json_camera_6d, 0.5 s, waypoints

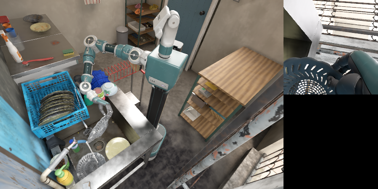R -237 146 946, 9 99 -7, 99 -8 14, 0, tips 17 59 119, 21 70 125, 4 68 125, -13 65 121, -28 68 109. Base. Camera 1251, 9 -66 -75
{"arm": {"position": [-0.237, 0.146, 0.946], "rotation": [-0.133, 0.087, 0.987, 0.987, -0.082, 0.140], "gripper": 0.000, "thumb": [0.017, 0.059, 0.119], "index": [0.021, 0.070, 0.125], "middle": [0.004, 0.068, 0.125], "ring": [-0.013, 0.065, 0.121], "little": [-0.028, 0.068, 0.109]}, "base": [0.000, 0.000, 0.000]}

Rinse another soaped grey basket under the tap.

{"arm": {"position": [-0.243, 0.141, 0.908], "rotation": [0.299, 0.250, 0.921, 0.953, -0.121, -0.277], "gripper": 0.000, "thumb": [0.017, 0.071, 0.112], "index": [0.020, 0.056, 0.121], "middle": [0.004, 0.060, 0.122], "ring": [-0.012, 0.063, 0.120], "little": [-0.027, 0.069, 0.109]}, "base": [0.000, 0.000, 0.001]}
